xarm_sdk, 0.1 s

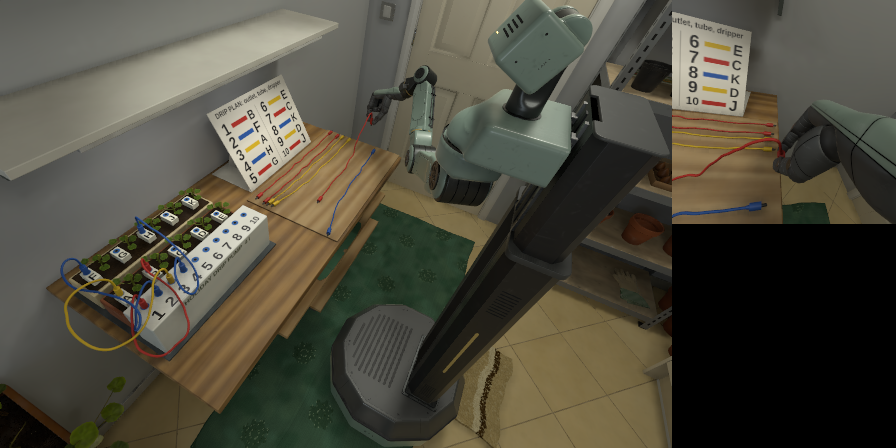R 500 -557 943, 17 33 -93, 93 -36 4, 0, tips 19 43 149, 21 70 150, 8 54 76, -14 51 68. Base. Camera 88 675 1613, 27 -64 -72, -88 -47 9
arm.set_servo_cartesian([500.1, -556.8, 943.3, 177.2, -22.0, 69.8])
arm.set_gripper_position(1)
arm.move_thumb(19.1, 42.6, 148.5)
arm.move_index(21.4, 69.9, 150.0)
arm.move_middle(8.5, 53.9, 76.4)
arm.move_ring(-13.9, 51.3, 67.8)
base.move(0.0, 0.0, 0.0)

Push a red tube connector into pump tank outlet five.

arm.set_servo_cartesian([498.7, -516.2, 977.0, 177.8, -23.5, 70.2])
arm.set_gripper_position(0)
arm.move_thumb(20.5, 56.1, 144.5)
arm.move_index(23.7, 56.1, 145.2)
arm.move_middle(8.5, 53.8, 76.2)
arm.move_ring(-13.8, 50.8, 67.9)
base.move(-0.1, 0.0, 0.0)
